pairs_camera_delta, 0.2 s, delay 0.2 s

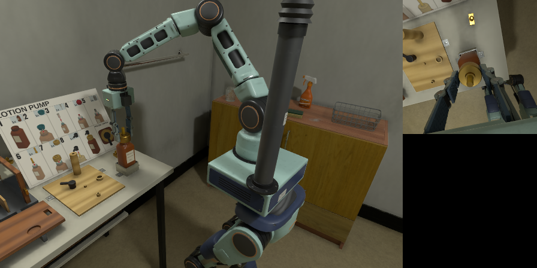R -307 -1 966, -4 89 45, 58 -35 73, 48. Camera 622, 4 -89 -45

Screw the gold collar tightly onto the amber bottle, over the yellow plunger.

position x=+0 y=+1 z=-1 rotation rx=-2.4 ry=+43.3 rz=+22.4 grip=-11
